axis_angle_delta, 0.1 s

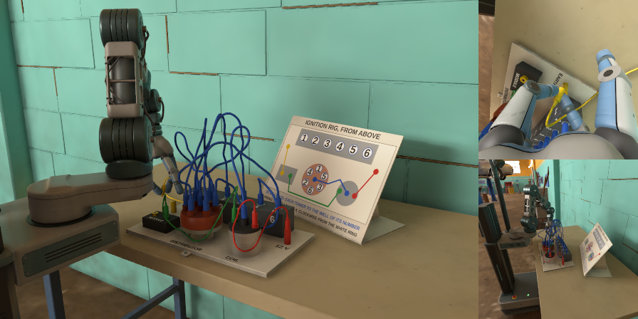R 398 32 77, -4 -22 -97, 99 -17 -1, 7, tips 0 -12 156, 98 0 156, 0 14 157, -98 0 156. Base. Camera -454 -994 529, 73 62 -27, 64 -77 -2

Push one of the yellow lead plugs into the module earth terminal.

position: -3.3 -2.1 1.2; rotation: -0.99 0.14 0.00 9.7; gripper: 0.0; thumb: 0.0 0.9 -0.5; index: 0.0 0.0 -0.1; middle: 0.0 -1.6 -0.9
base: 0.0 0.0 0.0
